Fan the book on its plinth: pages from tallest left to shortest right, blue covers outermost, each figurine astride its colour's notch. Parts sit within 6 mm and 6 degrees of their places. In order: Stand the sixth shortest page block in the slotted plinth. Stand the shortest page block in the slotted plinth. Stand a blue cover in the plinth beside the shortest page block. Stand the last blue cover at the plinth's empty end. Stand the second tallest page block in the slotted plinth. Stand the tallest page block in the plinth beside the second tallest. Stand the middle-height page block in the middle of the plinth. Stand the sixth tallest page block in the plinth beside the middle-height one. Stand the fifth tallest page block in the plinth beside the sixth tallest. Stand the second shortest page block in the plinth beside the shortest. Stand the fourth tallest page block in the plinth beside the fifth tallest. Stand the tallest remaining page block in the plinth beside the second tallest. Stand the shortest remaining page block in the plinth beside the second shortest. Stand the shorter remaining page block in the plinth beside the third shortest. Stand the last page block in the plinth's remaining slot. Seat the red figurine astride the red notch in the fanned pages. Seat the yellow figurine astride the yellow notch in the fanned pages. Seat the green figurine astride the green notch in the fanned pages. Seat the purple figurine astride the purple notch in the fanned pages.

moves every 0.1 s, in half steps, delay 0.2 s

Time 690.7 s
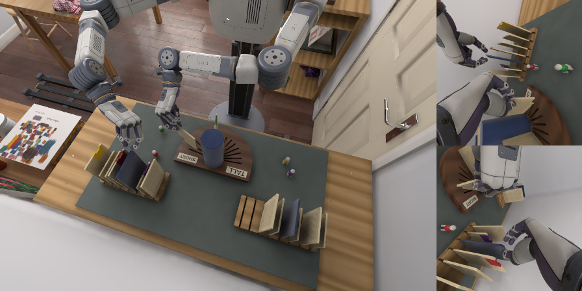C563 R431648326488578439596494474016t515532625i523562626m507562625r490540567l479539560e398613439 L463666354540583461565504576000t515462624i524447626m507447625r490458556l478458551e541617372

L502502501500498500500
hold
hold
L505504494498498499500
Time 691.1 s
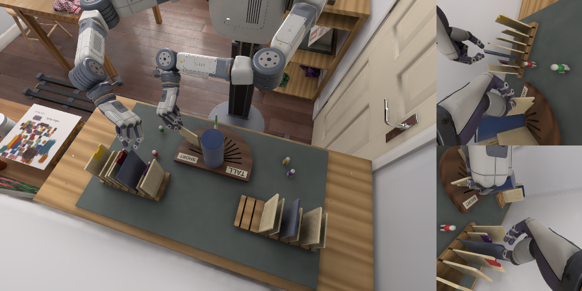C563 R431648326488578439596494474016t515532625i523562626m507562625r490540567l479539560e398613439 L463668355543583463560504580000t516462624i524447626m507447625r490457556l478458551e538620373

L512506489497498497500
L517508486495498496500
L516506487495498496500e507516498
L512508489495498496500e507524501
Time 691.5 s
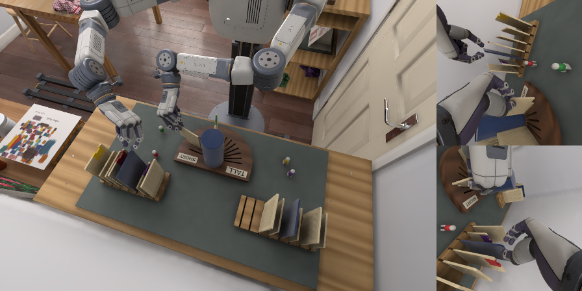C563 R431648326488578439596493474016t515532625i523562626m507562625r490540567l479539560e398613439 L464668354544582463560504580000t516462624i524447626m507447625r490457556l478458551e539620373

L508510494e507522501
L504514495e504514501
L501520498
L496516505
